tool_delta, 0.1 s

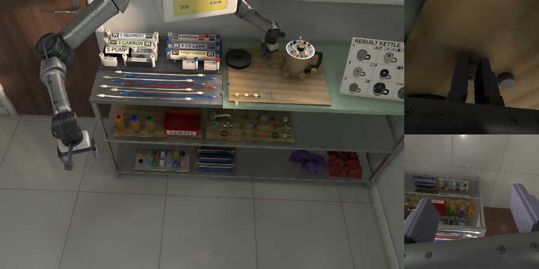R -400 1091 708, 0 100 0, -97 0 -26, 94. L 410 1419 1626, 0 100 0, 46 0 -89, 12. Base. Camera 1456, 2 80 59, 100 -2 0

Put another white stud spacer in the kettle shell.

R500500500 L500501480500500500497 B500500500
